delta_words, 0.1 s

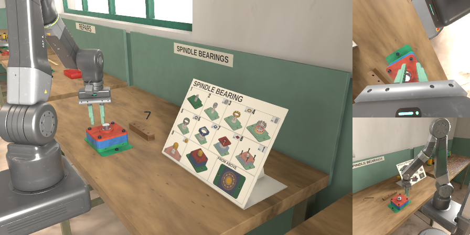R -297 448 1121, 0 100 0, -99 0 -16, 26. Base. Camera 576, -1 37 93, 100 2 0

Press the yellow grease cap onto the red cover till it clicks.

R right 1 near 2 tipaway 0 B497522500
